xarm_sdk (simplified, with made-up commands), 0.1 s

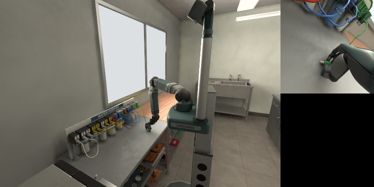R 426 -240 -1, 3 5 -100, 76 -65 -1, 5, tips 17 31 106, 18 60 108, 6 43 72. Base. Camera -6 1002 768, 37 -90 -25, -93 -37 -4
arm.set_servo_cartesian([426.1, -239.7, -0.8, -179.7, -3.5, 49.7])
arm.set_gripper_position(47)
arm.move_thumb(17.2, 31.5, 106.1)
arm.move_index(18.2, 60.2, 107.7)
arm.move_middle(6.4, 43.4, 72.0)
base.move(0.0, 0.0, 0.0)

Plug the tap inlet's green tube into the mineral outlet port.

arm.set_servo_cartesian([431.8, -236.5, -1.8, -179.8, -9.2, 42.3])
arm.move_thumb(17.5, 31.7, 105.9)
arm.move_index(18.2, 59.5, 107.6)
arm.move_middle(6.4, 43.5, 72.0)
base.move(0.2, 0.0, 0.0)
